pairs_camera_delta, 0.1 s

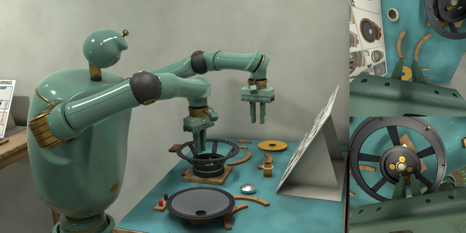R 88 112 1490, 6 96 27, -70 23 -68, 15. L 304 13 1563, 6 96 27, -84 -9 54, 22. Base. Camera 616, -7 -96 -27

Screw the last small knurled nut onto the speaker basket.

R: position x=+14 y=+15 z=+23 rotation rx=-0.3 ry=-6.8 rz=-2.6 grip=-15 | L: position x=+0 y=+0 z=+0 | base forward=+0 left=+0 turn_left=+0.0
